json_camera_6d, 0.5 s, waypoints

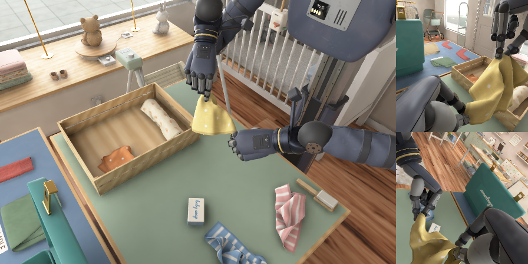R 23 -98 751, -2 76 65, -16 64 -75, 0, tips 14 38 125, 17 51 126, 7 45 63, -10 43 56, -22 42 51. L 101 17 763, -29 5 96, 95 -11 29, 0, tips 12 -41 125, 18 -49 125, 6 -45 63, -10 -43 56, -22 -42 51. Base. Camera 1604, 3 -69 -72
{"right": {"position": [0.023, -0.098, 0.751], "rotation": [0.987, 0.119, -0.108, -0.159, 0.637, -0.754], "gripper": 0.000, "thumb": [0.014, 0.038, 0.125], "index": [0.017, 0.051, 0.126], "middle": [0.007, 0.045, 0.063], "ring": [-0.010, 0.043, 0.056], "little": [-0.022, 0.042, 0.051]}, "left": {"position": [0.101, 0.017, 0.763], "rotation": [-0.122, -0.993, 0.010, 0.949, -0.113, 0.294], "gripper": 0.000, "thumb": [0.012, -0.041, 0.125], "index": [0.018, -0.049, 0.125], "middle": [0.006, -0.045, 0.063], "ring": [-0.010, -0.043, 0.056], "little": [-0.022, -0.042, 0.051]}, "base": [0.000, 0.000, 0.000]}

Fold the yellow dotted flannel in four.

{"right": {"position": [0.017, -0.096, 0.760], "rotation": [0.944, 0.188, -0.272, -0.330, 0.598, -0.730], "gripper": 0.000, "thumb": [0.017, 0.062, 0.116], "index": [0.021, 0.028, 0.115], "middle": [0.007, 0.045, 0.063], "ring": [-0.010, 0.043, 0.055], "little": [-0.021, 0.042, 0.051]}, "left": {"position": [0.098, 0.012, 0.728], "rotation": [-0.164, -0.936, 0.312, 0.960, -0.078, 0.269], "gripper": 0.000, "thumb": [0.017, -0.064, 0.115], "index": [0.021, -0.028, 0.115], "middle": [0.006, -0.045, 0.063], "ring": [-0.010, -0.043, 0.056], "little": [-0.021, -0.041, 0.051]}, "base": [0.000, 0.000, 0.000]}
